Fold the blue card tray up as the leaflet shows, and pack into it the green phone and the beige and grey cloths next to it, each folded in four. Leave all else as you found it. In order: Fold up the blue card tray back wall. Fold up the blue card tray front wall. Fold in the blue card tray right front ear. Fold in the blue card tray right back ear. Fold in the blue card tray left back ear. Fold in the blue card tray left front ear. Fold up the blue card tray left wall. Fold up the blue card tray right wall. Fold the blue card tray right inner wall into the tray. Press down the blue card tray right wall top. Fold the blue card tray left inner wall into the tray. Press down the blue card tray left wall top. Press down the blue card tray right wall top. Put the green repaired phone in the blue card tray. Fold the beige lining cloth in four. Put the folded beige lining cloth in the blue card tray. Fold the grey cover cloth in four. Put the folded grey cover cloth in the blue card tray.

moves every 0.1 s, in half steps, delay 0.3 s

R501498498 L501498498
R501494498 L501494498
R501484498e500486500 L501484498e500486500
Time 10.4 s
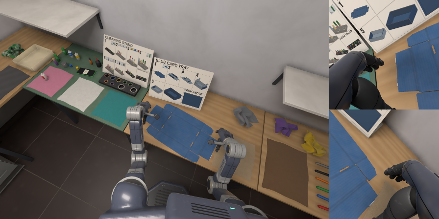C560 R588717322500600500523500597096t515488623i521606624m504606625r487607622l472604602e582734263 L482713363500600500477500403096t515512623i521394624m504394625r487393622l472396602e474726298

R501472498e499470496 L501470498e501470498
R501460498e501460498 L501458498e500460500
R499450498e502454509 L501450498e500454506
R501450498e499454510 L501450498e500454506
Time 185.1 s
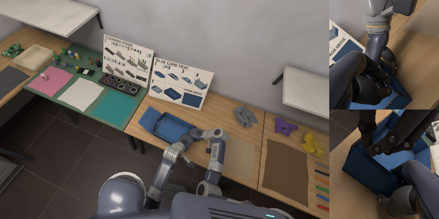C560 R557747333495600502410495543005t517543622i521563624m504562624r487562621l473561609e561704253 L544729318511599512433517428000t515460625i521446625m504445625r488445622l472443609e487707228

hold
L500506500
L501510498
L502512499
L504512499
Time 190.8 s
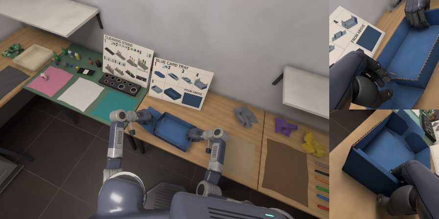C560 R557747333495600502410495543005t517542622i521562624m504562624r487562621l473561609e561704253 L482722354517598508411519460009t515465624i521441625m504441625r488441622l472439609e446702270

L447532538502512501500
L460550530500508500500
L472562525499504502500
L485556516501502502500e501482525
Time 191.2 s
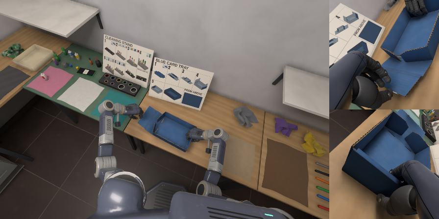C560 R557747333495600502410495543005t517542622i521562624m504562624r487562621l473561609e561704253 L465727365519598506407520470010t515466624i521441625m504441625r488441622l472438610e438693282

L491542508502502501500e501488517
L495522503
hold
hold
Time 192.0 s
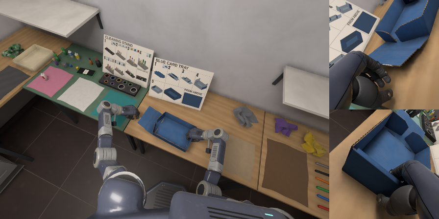C560 R557747333495600502410495543005t517542622i521562624m504562624r487562621l473561609e561704253 L459740370520598506406520474010t515466624i521441625m504441625r488441622l472438610e438687291

L519500491500502500500
L523494492
L523486492500504500500
L528478490500508500500i500497501
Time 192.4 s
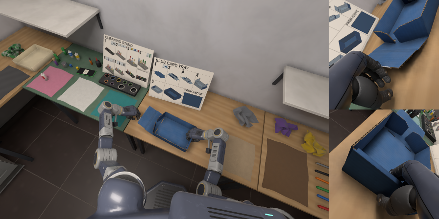C560 R557747333495600502410495543005t517542622i521562624m504562624r487562621l473561609e561704253 L461741369519598506405520474010t515466624i521441625m504441625r488441622l472438610e439688289

L531470488498510499500i500495502
L531466488498510499500i500492502m500499500r500499500
L532468491500512500500i501492502
L532472491500512500500t500501500i501492502m500498500r500499500l500499500
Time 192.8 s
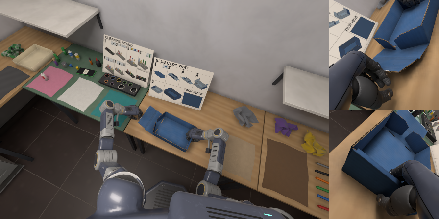C560 R556747333495600502410495543005t517542622i521562624m504562624r487562621l473561609e561704253 L465736368520598505405520477007t515466624i521446624m504441625r488441622l472438610e439689289

L532474491500512500500i501492502m500499500
L530474490500514500500t500502500i500492501m500498500r500498500l500498500
Rt500508497i500493499r500499500 L530478490499512502500m500499500
L528482490499510502500i500495500m500499500
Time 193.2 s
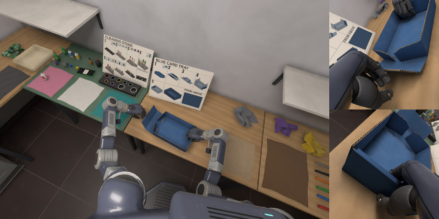C560 R557747333495600502410495543005t517542622i521562624m504562624r487562621l473561609e561704253 L472729366520598503403521487012t515466624i521440626m504440625r488440622l472437610e439688290

L521488492500508500500
L514492494500506500500
Li501498501
hold
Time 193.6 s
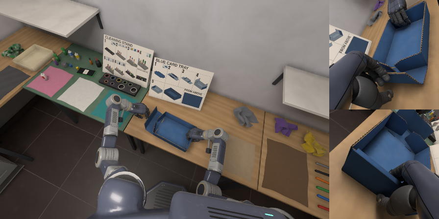C560 R557747333495600502410495543005t517542623i521562625m504562624r487561621l473561609e561704253 L476726364520598501402520494015t514468624i521436626m504439625r488438622l472436610e440688291

hold
L502494499499502502500i500499500
L504488499501504504500t501499500i500501500r500501500l500501500
L506484500500506508500i500502500m500501500
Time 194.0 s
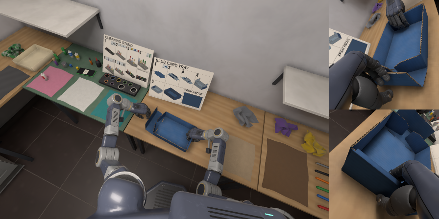C560 R557747333495600502410495543005t517542623i521562625m504562624r487561621l473561609e561704253 L477725364520598501402520496016t515468624i521436626m504438625r488438622l472436610e440688291

L506482502499508510500t501500500i500501500r500502500l500502500e491480516
L506482502500510513500t500495499i500503499m500502499
L508486500500512515500t501490497i500505498m500503499r500502500l500502500
L510494501501514511500t501483494i500508497m500505498
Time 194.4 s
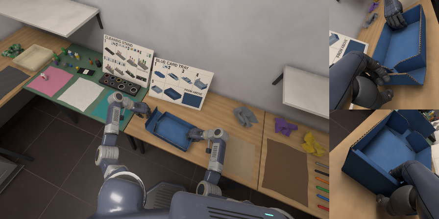C560 R557747333495600502410495543005t517541623i521561625m504561624r487561621l473561609e561704253 L478722364514599500401514500013t515467624i521439625m504439625r488439622l472437610e439685294

L510500501500516506500t501485494i499507497r500502500l500502500
L515504498501518504500t499506503i500498502m500501501
L522508496501518504500t500505502i500498501m500498501r500502500l500502500
L526512495501518504500t501494498i500504499m500502500
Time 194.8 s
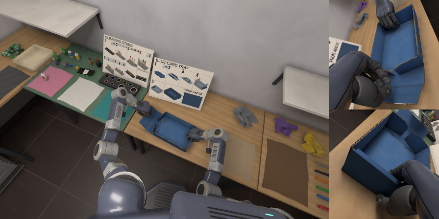C560 R557747333495600502410495543005t517542623i521561625m504561624r487561621l473561609e561704253 L479721365507600500401507509000t516456621i521445623m504443624r488441622l472439610e439682297

L526516495501518502500t500502501i500499500m500500501
L522518496499518502500t501493498i500504499m500503499
L518522497499518502500t499507503i500499501m500499501
L515532498502518501500t500499500i500501500m500502500
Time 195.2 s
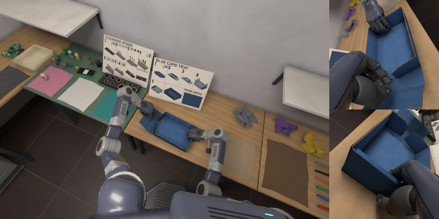C560 R557747333495600502410495543005t517542623i521561625m504561624r487561621l473561609e561704253 L483723364504600499403504523000t516456621i521445624m504444624r488443622l472441610e442680300

L513544500500518500500t499506502i500499501m500499501
L511550499500520500500t500504501
L513550498500518500500
L521542492499512502500
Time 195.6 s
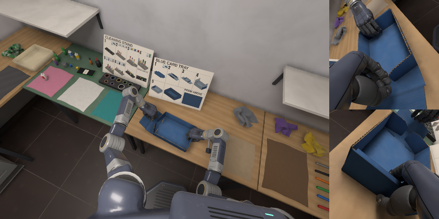C560 R557747333495600502410495543005t517542623i521561625m504561624r487561621l473561609e561704253 L487731364503600498407503538000t515459623i521444625m504445625r488443622l472441609e448679305

L529532486501508502500
L538524478502506501500
L544516473500504500500
L546508472500502500500
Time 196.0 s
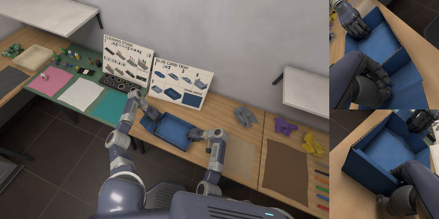C560 R557747333495600502410495543005t517542623i521561625m504561624r487561621l473561609e561704253 L490739363502600498412503547004t515463624i521444625m504444625r488443622l472441609e452679307

L546504472m500499500r500500499e500516485
L541504475
L535504479
L528502483l501500500
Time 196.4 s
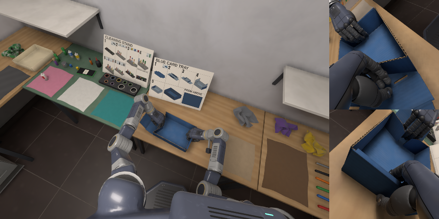C560 R557747333495600502410495543005t517542623i521561625m504561624r487561621l473561609e561704253 L501743357502600499413503549004t515463624i521444625m504444625r488443622l472441609e454684303

L521500487r500500501
hold
hold
Ll500499499
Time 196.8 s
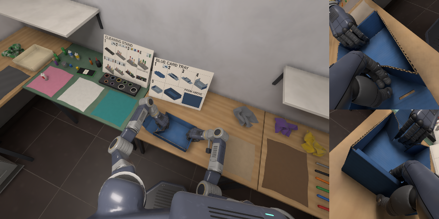C560 R557747333495600502410495543005t517542623i521561625m504561624r487561621l473561609e561704253 L506743353502600498413503549005t515463624i521444625m504443625r488443621l473441609e455686302

Li500499500l499499499
L500498500
L493490504500498500500
L483478509499494498500
L473460515497488495500
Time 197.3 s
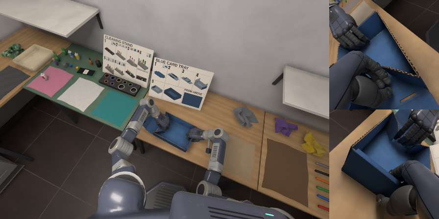C560 R557747333495600502410495543005t517542623i521561625m504561624r487561621l473561609e561704253 L507743353502600498413503549005t515463624i521443625m504443625r488443622l473441608e455687301

L465446519498480493500l500501500
L458436523496474493500l500500501
L451436523497470491500
L444444525497468489500
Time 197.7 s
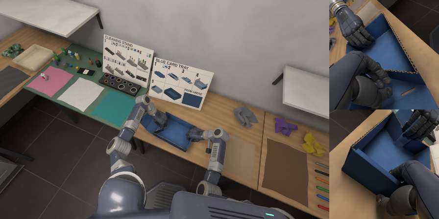C560 R557747333495600502410495543005t517542623i521561625m504561624r487561621l473561609e561704253 L501735356506600498409507540005t515463624i521443625m504443625r488443622l472441608e451686300

L439456528498466487500i500501500e466492488
L438464533498468487500
L437474537498468487500i500500501r500499500
L438488538498468485500i500499500
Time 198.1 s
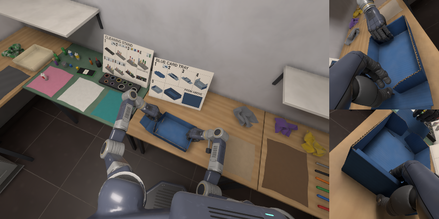C560 R557747333495600502410495543005t517542623i521561625m504561624r487561621l473561609e561704253 L489723362516599498403516517005t515463624i521443625m504443625r488443622l473441609e444684298

L442504539501470484500t500501500
L449522539503470482500
L455534532503472482500
L474546517503478484500
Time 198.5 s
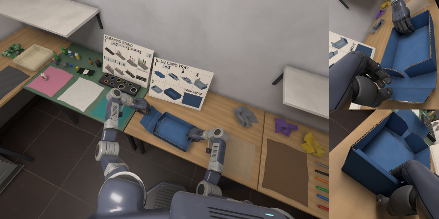C560 R557747333495600502410495543005t517542623i521561625m504561624r487561621l473561609e561704253 L477719370526597501404526496005t515463624i521443626m504443625r488442622l473441609e441683297

L494552505504484487500
L504550499503490490500
L507538498502494492500
L507522498
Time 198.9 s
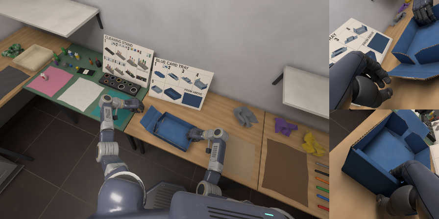C560 R557747333495600502410495543005t517542623i521561625m504561624r487561621l473561609e561704253 L469729376539592510411540478006t515464624i521443625m504443625r488442622l473441609e441685296

hold
L502498499
hold
Rt500512495i499492498m500496499r500498499
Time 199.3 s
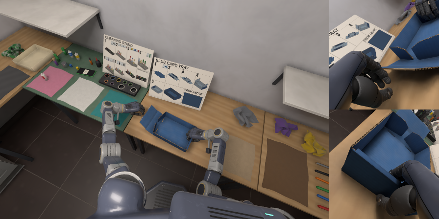C560 R557747333495600502410495543005t517542623i521561625m504561624r487561621l473561609e561704253 L470735376542590511413544476006t515464624i521443625m504443625r488442622l473441609e443686296

Rt502521490i499487496m500493498r500497499l500499500 L505500497
Rt502523488i499486495 L509504497
Rm500493497 L511508497
Rl500499500 L516510496501500498500
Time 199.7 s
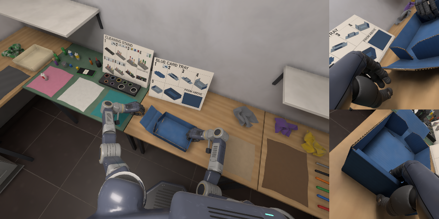C560 R557747333495600502410495543004t517542623i521561625m504561625r487560621l473561609e561704253 L470735376542590512413543476006t515464624i521443625m504443625r488442622l473441609e443686295

Rr501497499 L519512493
L521512492501500498500
L524512490
L526512491
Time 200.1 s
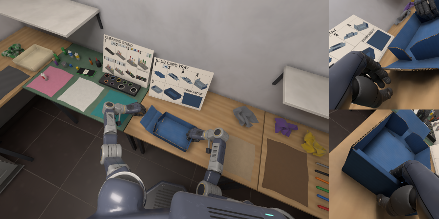C560 R557747333495600502410495543004t516542622i521561624m504560624r487560621l473560609e561704253 L473737375543590512414544476006t515464624i521443625m504443625r488442622l473441609e444688294

L524512490501500498500e503510490
L524512490501502498500
L522510488501502498500
L524504489502502499500
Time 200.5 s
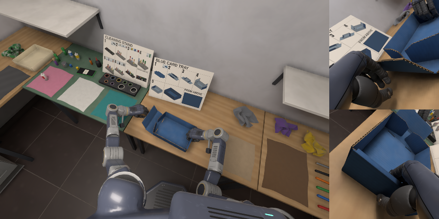C560 R557747333495600502410494543004t516542622i521561624m504560624r488560621l473560609e561704253 L478740373544589512414545476006t515464624i521443625m504443625r488442622l473441609e446691292

L524498489502504501500
L522492488500506500500
L522488490500508500500
L520488489500508500500i501496502
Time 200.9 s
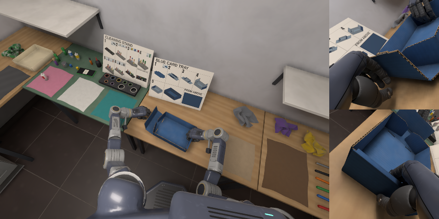C560 R557747333495600502410495543004t516542622i521561624m504560624r488560621l473560609e561704253 L482741371545588512414547478006t515464624i521443625m504443625r488442622l473441609e447692290

L517490491500506500500i501494502
L513492491500506500500i501491503
L512496493i502489503
L510498495i502487504
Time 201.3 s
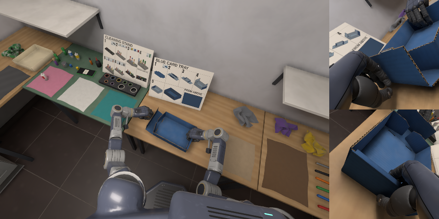C560 R557747333495600502410495543004t516541622i521561624m504560624r488559621l473560609e561704253 L485739370545588510413547482002t515464624i520450623m504443625r488442622l473441609e448693290

Li502486504
Li502485504
Li502484504
L497500503
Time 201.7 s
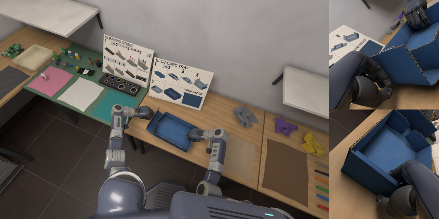C560 R557747333495600502410495543004t516541622i520559624m504559624r488559621l473560609e561704253 L486738369546588510413547484003t515464624i521449623m504443625r488442622l473441609e448693290

L480500511500498500500i500497501
L470500516500496500500i499501500
L467500519i499507498
R501516496 L468500517499498502500i499508498
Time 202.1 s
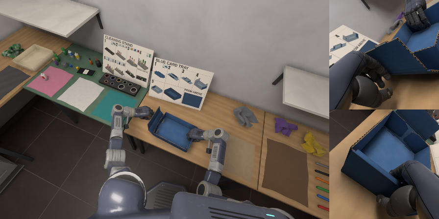C560 R557747333496600502410495543004t516541622i520559624m504559624r488559621l473560609e561704253 L486738369546588509413547484010t515464624i523434627m504443625r488442622l473441609e448693290

L468500517499496502500i499507498
R499512498t501513495i500494498m500497499r500499500 L475500513
R498506501t499500500i500499500m500499500r500499500
R496496501t500499500i500502500m500502500r500502500l500502500 L500500500
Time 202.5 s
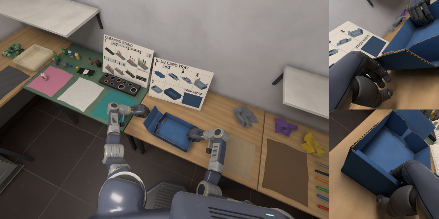C560 R557747333496600502410495543004t516541622i520559624m504559624r488559621l473560609e561704253 L477738374545589510413546481007t515464624i521441626m504443625r488442622l473441609e446687296

R496484501t500498500i500503500m500503500r500503500l500503500
R498472499500502500500t500501500i500501500m500501500r500501500l500501500
R499464498502504501500t500499500i500501500m500501500r500502500l500502500
R497454497502508501500t500488500i500509500m500508500r500509500l500510500
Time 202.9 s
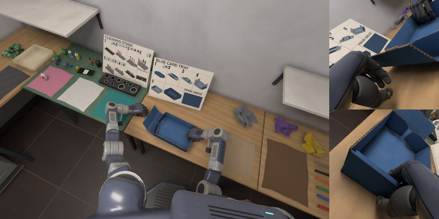C560 R557746334496600501410496543008t516538623i520562624m504561624r488561621l473561609e560704254 L476739375545589510413546481006t515464624i521443625m504443625r488442622l473441609e446686298

R495440496501510502500t499478501i500515501m500514501r500510500l500515500e486494506
R480432504502508507500t499486501i500509501m500508501l500509500
R458436514505504512500t499486501i500512501m500512501r500511501l500511500 L501498498
R439452523509500513500t500494500m500507500l500506500
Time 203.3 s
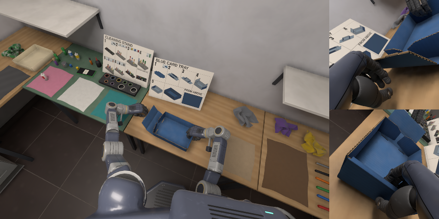C560 R556737334496600502412496547019t516532623i520567624m504566624r488566621l473567609e560704253 L476739375545589510413546481006t515464624i521443625m504443625r488442622l473441609e446686297

R425476527509500513500t500487500i500515500m500514500r500514500l500514500
R415492531507500512500t500495500i500505500m501505500r500505500l500505500
R410498535507500512500t500489500i501510500m501510500r500510500l500509499e470482510
R409500539507500512500t500495500i500505500m500505500r500505500l500504499e469480514
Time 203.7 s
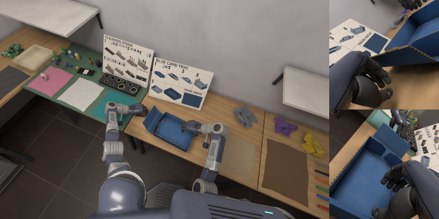C560 R545725338488599507414486549049t515516624i520581625m503579625r488578622l473580609e555701256 L476739375545589510413546481006t515464624i521443625m504443625r488442622l473441609e446686297

R411502540507500511500t500487500i500513500m500513500r500513500l499511496e472480517
R418508538507500511500t500494500i500506500m500506500r500506500l500504498
R425512534506500508500t500488500i500511499m500512500r500512500l500507497
R442514526505500506500t500493500i500505499m500506500r500506500
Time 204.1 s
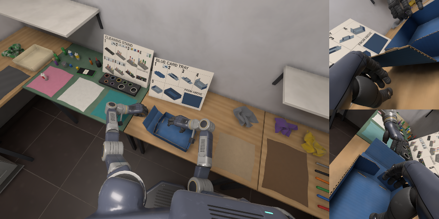C560 R522725348478597511416476548074t515504624i521594626m504591625r488590622l473592608e548697259 L476739375545589510413546481006t515464624i521443625m504443625r488442622l473441609e446686297

R461512518505500506500t500490499i500506499m500509500r500509500l499508496
R478508510r500506500l499507496
R493502504
R501500498502502501500
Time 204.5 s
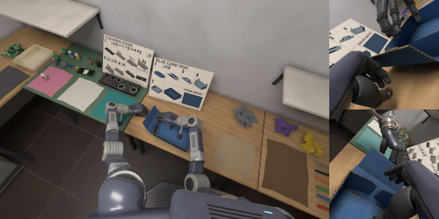C560 R508728354473595514417470547095t515492624i521602625m504602625r488601622l473598605e545694262 L476739375545589510413546481006t515464624i521443625m504443625r488442622l473441609e446686297

R503500497
hold
hold
hold
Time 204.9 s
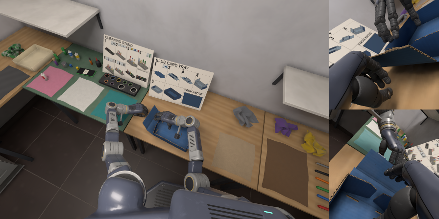C560 R507729355473595515417469547096t515489623i521604625m504605625r488606622l473600604e545693262 L476739375545589510413546481006t515464624i521443625m504443625r488442622l473441609e446686297

R502496494 L502496494
hold
hold
R501498496
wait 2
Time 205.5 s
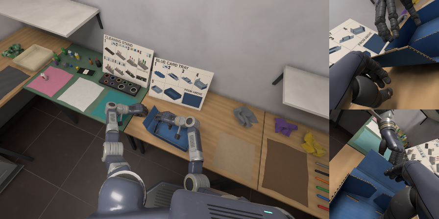C560 R507728355473595515417469547096t515488623i521604625m504605625r488606622l473600604e545694261 L476738375545589510413546481006t515464624i521443625m504443625r488442622l473441609e445686297

R502512499
R504534499500498500500
R504548499
R506548502
R504540501
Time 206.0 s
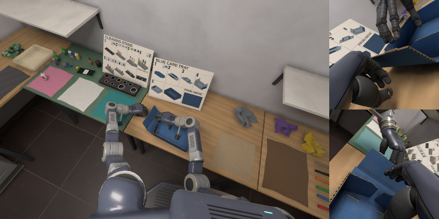C560 R507732355473595515417469547096t515488623i521604625m504606625r488606622l473600604e546694262 L476738375545589510413546481006t515464624i521443625m504443625r488442622l473441609e445686297

R502528499
R501522498
R501522498t500504501i501500500l499501500
R505518497t500506502i500499501r500494500l499499501
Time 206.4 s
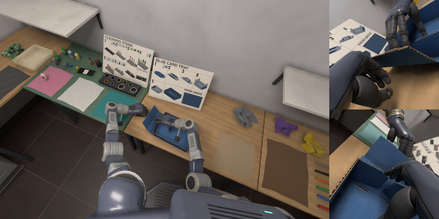C560 R508741355473595515417469546096t515488623i521604625m504606625r488606622l473600604e547694263 L476738375545589510413546481006t515464624i521443625m504443625r488442622l473441609e445686297

R509514492500498500500t500512503i500497501m500499500e499498502
R511516493l499500500
R510516495l500499500
R509518492m500499500
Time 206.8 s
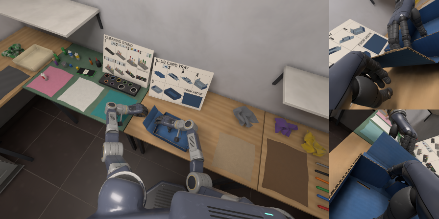C560 R508743355473595515417470546096t516491624i521603625m504605625r488601622l472600604e548694263 L476738374545589510413546481006t515464624i521443625m504443625r488442622l473441609e446686297

R509518490
R509520490
R509520490i500499500
R509520490r500499500
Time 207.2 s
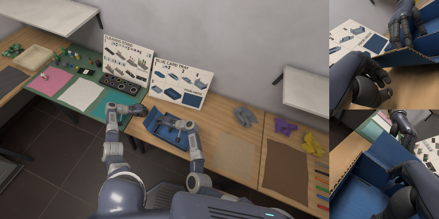C560 R510743355474595514417470546092t517496625i521602626m504604625r488600622l473598606e548694263 L476738375545589510413546481006t515464624i521443625m504443625r488442622l473441609e446686297

Rt498501500i500499500m500499500l499501500
Rr500498500
Rt498500499
Ri500499500m500499500
